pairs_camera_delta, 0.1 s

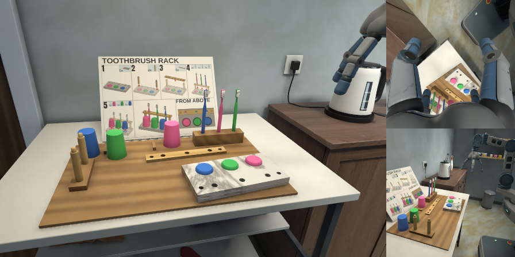R 385 -92 516, -3 92 40, -95 10 -30, 160, tips 0 -93 158, 93 0 158, 0 93 158, -93 0 158. Base. Camera 1147, 3 -92 -40

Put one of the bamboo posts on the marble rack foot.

noop
